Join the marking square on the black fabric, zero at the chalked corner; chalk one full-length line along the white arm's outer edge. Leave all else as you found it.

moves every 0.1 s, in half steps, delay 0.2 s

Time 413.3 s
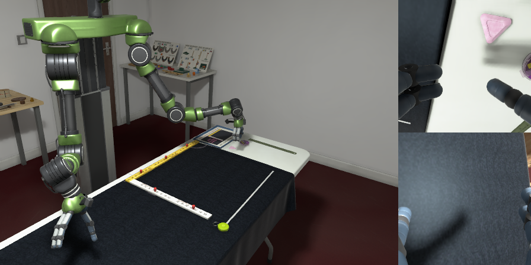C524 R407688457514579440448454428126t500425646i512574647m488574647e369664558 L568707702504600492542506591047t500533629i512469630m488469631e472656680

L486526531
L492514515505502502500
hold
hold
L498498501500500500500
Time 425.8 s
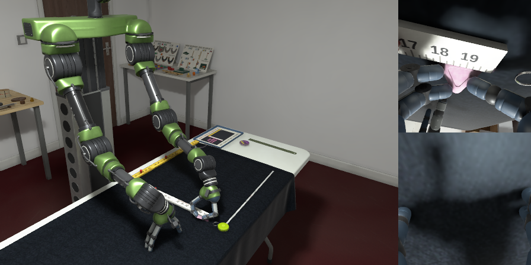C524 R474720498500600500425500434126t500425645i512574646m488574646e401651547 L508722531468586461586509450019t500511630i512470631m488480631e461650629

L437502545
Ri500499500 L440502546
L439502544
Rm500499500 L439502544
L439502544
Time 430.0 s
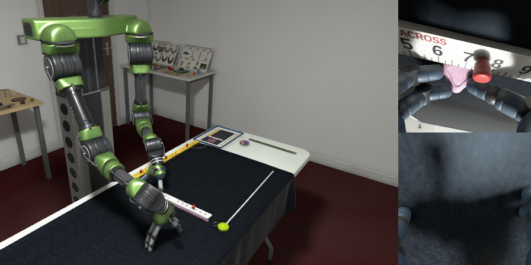C524 R474720498500600500425500434126t500425645i512574647m488574647e401651546 L446722575467586461586510449019t500511629i512470631m488480632e423667688

L436502548
L436502546
L437502545
L437502545
L438502547
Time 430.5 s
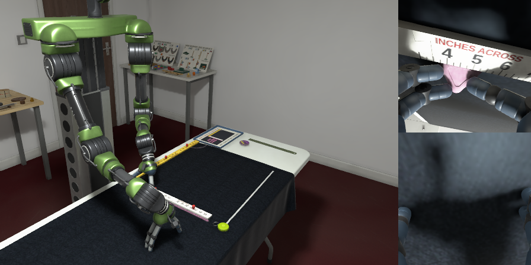C524 R474720498500600500425500434126t500425645i512574647m488574647e401651546 L434722584467586461586510449019t500511629i512470631m488480632e424664699

Rt500501501 L436502546
L436502546502500504500
L436502546505500506500
L436500546
L437502545
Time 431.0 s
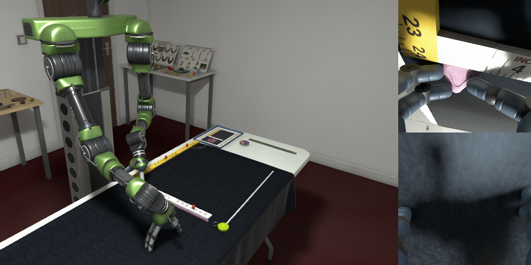C524 R474720498500600500425500434126t500425646i512574647m488574647e401651546 L422722592467586462586510450019t500511629i512470631m488480632e428662707

L447500538
Rt500500499 L459502531
L474502519
L485500511
Rm500497500 L494492505497500499500
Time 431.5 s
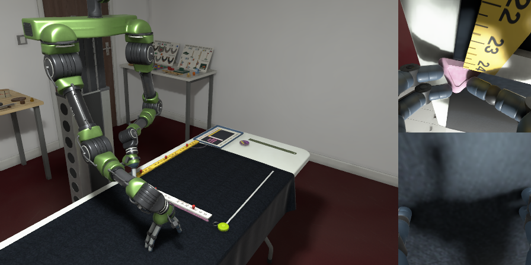C524 R474720498500600500425500434126t500425646i512574647m488574647e401651546 L412722599465586463586513450019t500511629i512470631m488480632e437660711

L496482500496500495500
L496464495
Rt500501501m500498501 L495452494
Rm500499501 L496460495
L496476497
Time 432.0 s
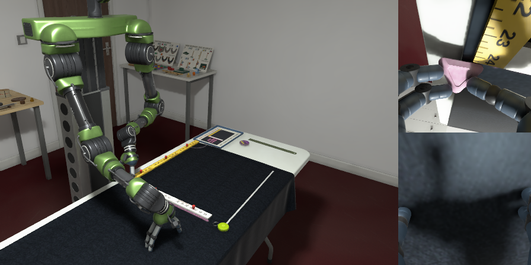C524 R474720498500600500425500434126t500425645i512574647m488573646e401651546 L410718600467586462586511450019t500511629i512470631m488480632e440659712

hold
hold
Rm500500501
hold
hold
hold
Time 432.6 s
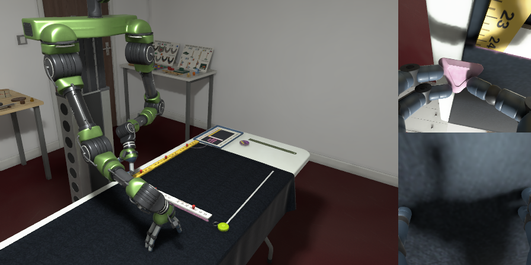C524 R474720498500600500425500434126t500425646i512574647m488573647e401651546 L410714599467586461586510450019t500511629i512470631m488480632e440659711

L498500496
hold
Rt500499500m500501499
hold
hold
hold
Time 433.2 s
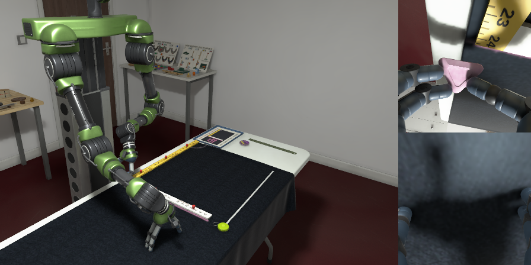C524 R474720498500600500425500434126t500425646i512573647m488573647e401651546 L410715599467586461586510450019t500511629i512470631m488480632e440659711

Ri500499500
R496502502 L504490498
R496496502t500499499 L510470493502496499500
R496486502m500502499 L528456480503490496500
R496470502 L552452464505482496500
R498452501i500501500m500501500 L581460452506474495500
R498434501 L605474450508470494500
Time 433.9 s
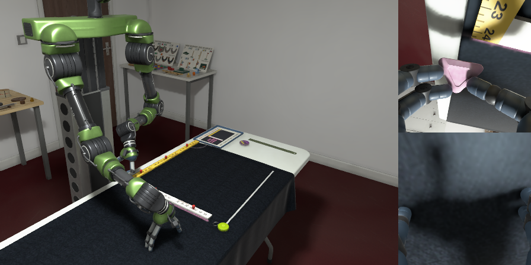C524 R474720498500600500425500434126t500425645i512573647m488574647e401651547 L412711598468587462587510451019t500511629i512470631m488480632e438660710

R499420503m500499501 L623486455508468494500
R499412503t500501500 L634494465508470494500
R499414503m500499500 L639498476508472494500
R498422501 L643498489508474494500
R498440501 L642498501506476495500
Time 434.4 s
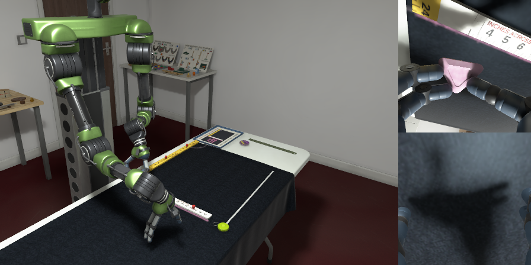C524 R474707498500600500425500433126t500425645i512574647m488574647e400652548 L433706588478589461595510469019t500511629i512470631m488480632e427664701

L643500512506478495500
L642500523506478495500
L642500532506480495500
L638500543507480497500
L635500551507480497500
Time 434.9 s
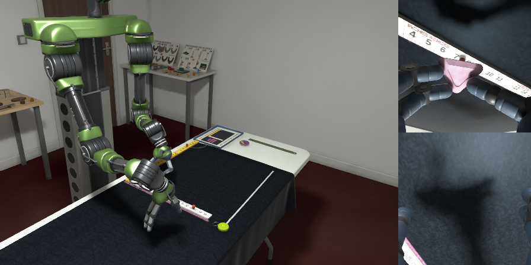C524 R474696498500600500425500434126t500425645i512574647m488574647e400651547 L465706589487592463599509487019t500511629i512470631m488480632e420666689

R499498503 L630500560507480497500
L628500568507480497500
L622500575505482497500
L619500583505482497500
L614500590507482497500
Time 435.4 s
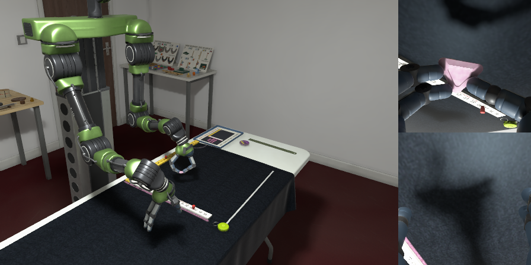C524 R474696498500600500425500433126t500425645i512574647m488574647e400651547 L490706599492593465600508500019t500511629i512470631m488480632e420667682

L609500594507480497500
L604498601507480497500
L599500606508480498500
L593500611508478498500
L587500613508478498500
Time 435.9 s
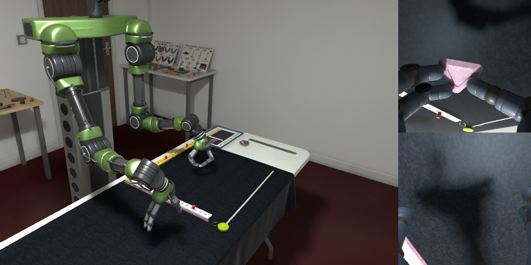C524 R474696498500600500425500433126t500425645i512574647m488574647e400651547 L513706617498595468599507513019t500511629i512470631m488480632e424668676

L583500618509476500500
L578500622509476500500
L573498625509474500500
L569500627511474499500
L566498628512472501500
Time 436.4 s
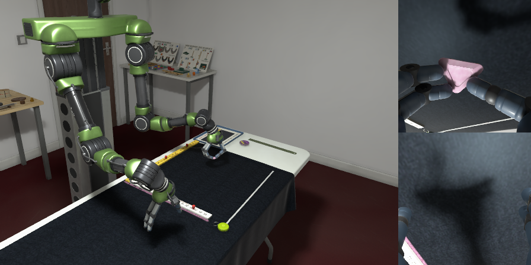C524 R474696498500600500425500433126t500425645i512574647m488574647e400651547 L531706640502596473596506528019t500511629i512470631m488480632e432668673

L561500628512470501500
L558498632512466503500
L557498633512462503500
L556498631513460505500
L555498629513458505500
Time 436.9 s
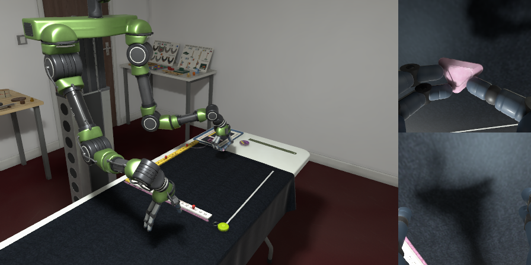C524 R474696498500600500425500433126t500425645i512574647m488574647e400651547 L545706666505598480588505547019t500511629i512470631m488480632e441667673

L553498625514456507500
L550498618515454508500
L548504610515452508500
L546516602515452508500
L541538587513458509500
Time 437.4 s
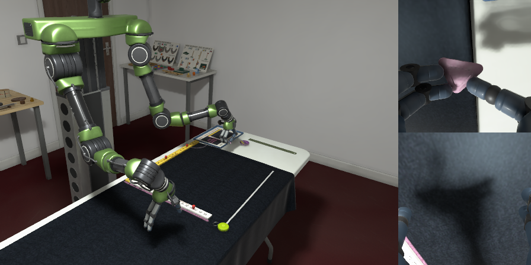C524 R474696498500600500425500433126t500425645i512574647m488574647e400652547 L557706695505600492567503574019t500511629i512470631m488480632e459662678

L534562566510466506500
L521574543507478505500
L509572524504488503500
L502558510503494501500
L499546503
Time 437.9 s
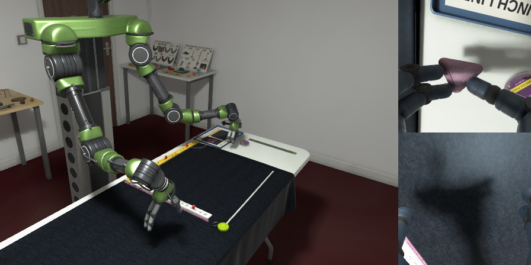C524 R474696498500600500425500433126t500425645i512574647m488574647e400652547 L564717710500600499547501588019t500511629i512470631m488480632e471657681

L498532501
L497522499
hold
L497504499
L497502499
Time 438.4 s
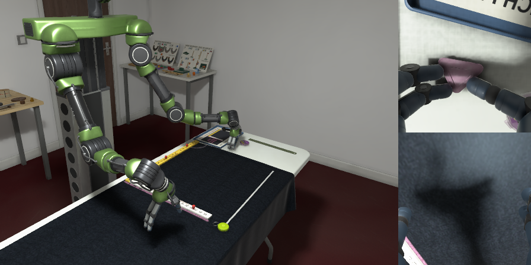C524 R474696498500600500425500433126t500425645i512574647m488574647e400652547 L565725711499600500545501589019t500511629i512470631m488480632e472656682

hold
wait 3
R499498498
hold
hold
R497500499
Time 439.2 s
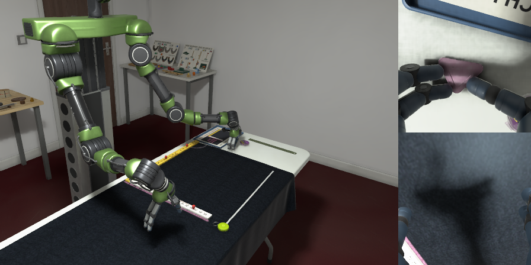C524 R474696498500600500425500433126t500425645i512574647m488574647e400651547 L565725711500600500545500589019t500511629i512470631m488480631e472656682

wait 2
Lt500498498i500504499m500504498
Lt500508500i500502500m500498499
Lt500518501i500499500m500491500
Lt500517501i500498500m500488500
Lt500515500i500497500m500491500
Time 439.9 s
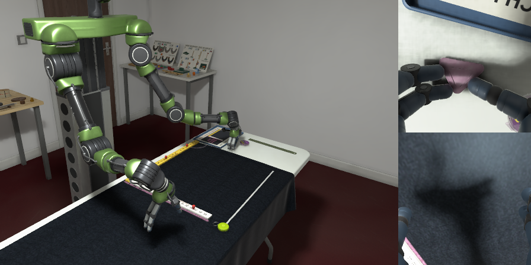C524 R474696498500600500425500433126t500425645i512574647m488574647e400651547 L565725711500600500545500589022t500515629i512471630m488479630e472656682

Lt500512500
Lt500509500i500499500
Lt500506500
L498496501
L498488501
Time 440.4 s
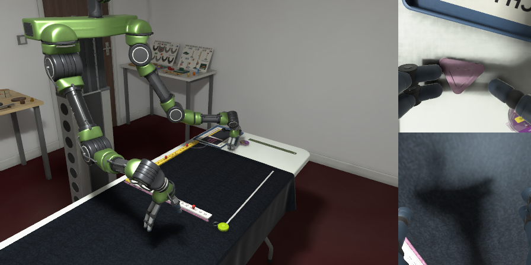C524 R474696498500600500425500433126t500425645i512574647m488574647e400651547 L565725711500600500545500589050t500535629i512468630m488469631e472656682

L498472501
L497454499t500497500
L497434499t500505511i500492511m500491511
L497414499t500512516i500488515m500488515
L498404501
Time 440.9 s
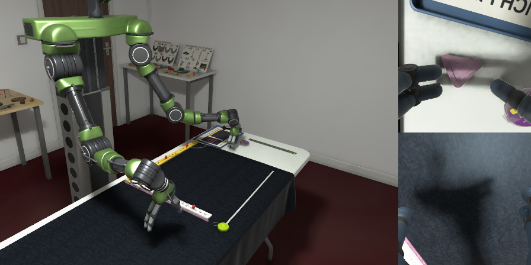C524 R474696498500600500425500433126t500425645i512574647m488574647e400651547 L565721711500600500545500589051t500536630i512468631m488468631e472656681

L498402501i500494506m500493506
L498412501t500502502i500496503m500496502
L497428499m500497501
L497448499
hold
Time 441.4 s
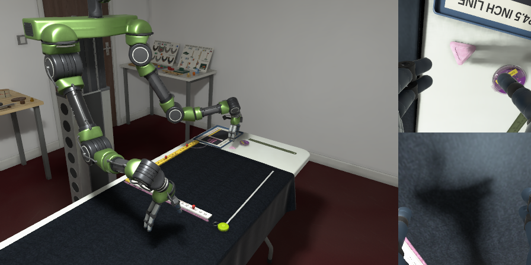C524 R474696498500600500425500433126t500425645i512574647m488574647e400651547 L565702711500600500545500589079t500549645i512453647m488453646e472656682

hold
L498494501
hold
hold
hold
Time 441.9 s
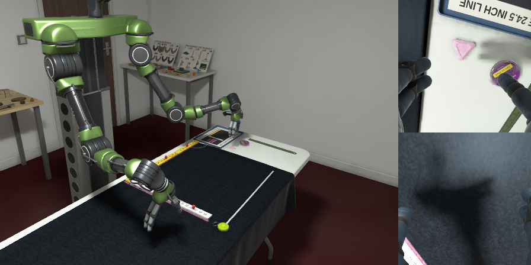C524 R474696498500600500425500433126t500425645i512574647m488574647e400651547 L565698711500600500545500589079t500549645i512453647m488453647e472656682

hold
hold
hold
hold
hold
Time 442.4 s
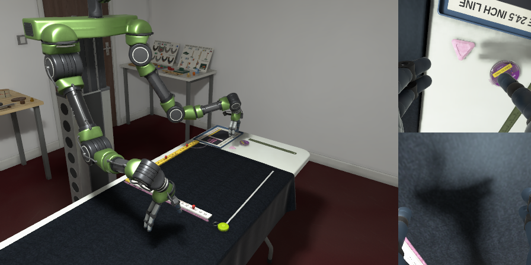C524 R474696498500600500425500433126t500425645i512574647m488574647e400651547 L565698711500600500545500589079t500549645i512453647m488453647e473656682

hold
hold
hold
hold
hold
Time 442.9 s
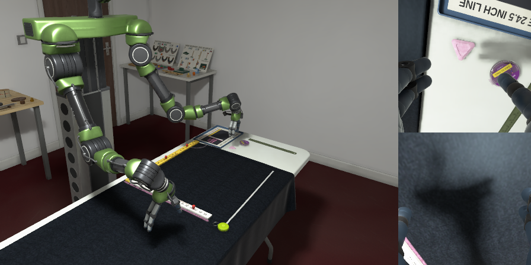C524 R474696498500600500425500433126t500425645i512574647m488574647e400651547 L565698711500600500545500589079t500549645i512453647m488453647e473656682

done
